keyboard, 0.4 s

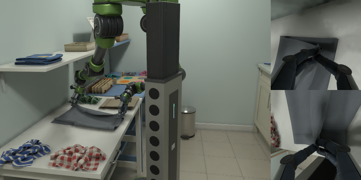R -121 597 1482, -31 80 -51, 26 59 77, 0, tips 0 -5 142, 12 7 144, -12 8 144. L -488 593 1721, -37 85 -37, 22 47 86, 0, tips 0 6 142, 12 -7 146, -12 -8 145. Base. Camera 1451, -1 28 96, 100 3 0

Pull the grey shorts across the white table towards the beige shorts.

R> a2 f3 w3 k1 j1 L> a2 f3 w2 thumb 0 3 1 index 0 -2 1 middle 0 -2 1
